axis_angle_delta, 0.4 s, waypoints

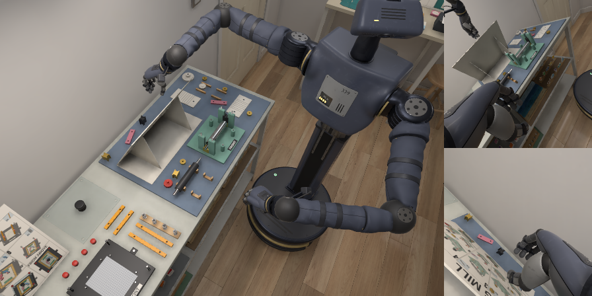R 473 -579 286, -1 0 -100, 44 -90 -1, 34, tips 15 22 124, 21 71 125, 4 71 125, -12 72 122, -28 74 109. L 512 27 185, -3 -2 -100, 21 98 -2, 34, tips 15 -23 125, 21 -72 126, 4 -71 125, -12 -72 122, -27 -74 110. Base. Camera 965 227 1194, -43 -38 -82, -69 72 4

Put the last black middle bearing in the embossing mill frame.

right position: 2.2 -7.7 -12.1; rotation: -0.67 -0.57 0.47 0.6; gripper: 3.4; thumb: 0.0 0.0 0.0; index: 0.0 0.0 0.0; middle: 0.0 0.0 0.0; ring: 0.0 0.0 0.0; little: 0.0 0.0 0.0
left position: 0.0 0.0 0.0; thumb: 0.0 0.0 0.0; index: 0.0 0.0 0.0; middle: 0.0 0.0 0.0; ring: 0.0 0.0 0.0; little: 0.0 0.0 0.0
base: 0.0 0.0 0.0
